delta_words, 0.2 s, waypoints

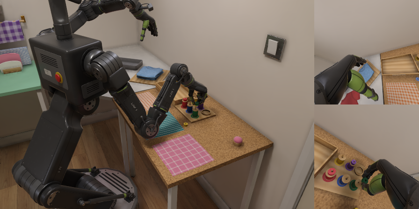R 193 632 1054, 3 100 0, 96 -2 29, 13, tips 15 30 124, 24 57 125, 7 60 125, -10 43 58, -21 42 52. L -49 365 1304, 0 100 0, -62 0 -78, 96, tips 15 12 123, 21 -106 124, 4 -106 125, -13 -107 122, -28 -104 102. Base. Camera 731, -1 52 85, 100 1 0

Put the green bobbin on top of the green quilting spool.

R left 5 down 2 away 2 tipaway 0 close 13t500504499i500498499m499497499r500500500l500500501 L right 0 tipaway 0 B500500500
